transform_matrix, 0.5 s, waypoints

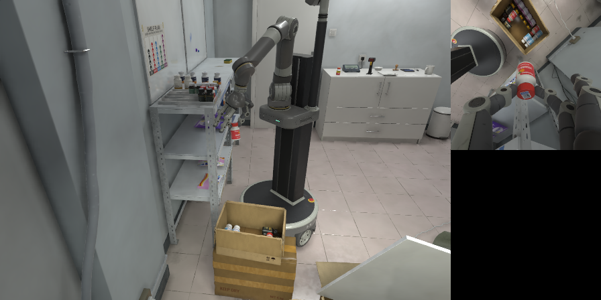R 525 131 1068, 6 -17 -98, 100 -7 7, 29, tips 0 -28 176, 30 96 176, 0 25 178, -30 95 176. Base. Camera 1325 1140 1577, -53 -72 -46, -80 60 -3
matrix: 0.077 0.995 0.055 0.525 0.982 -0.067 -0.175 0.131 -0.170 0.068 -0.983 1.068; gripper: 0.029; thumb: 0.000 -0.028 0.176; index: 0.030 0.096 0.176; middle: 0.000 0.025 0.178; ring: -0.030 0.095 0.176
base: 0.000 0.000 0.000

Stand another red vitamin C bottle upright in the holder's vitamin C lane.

matrix: -0.220 0.973 0.066 0.523 0.937 0.230 -0.265 0.033 -0.273 0.004 -0.962 1.219; gripper: 0.014; thumb: 0.000 -0.020 0.173; middle: 0.000 0.012 0.174
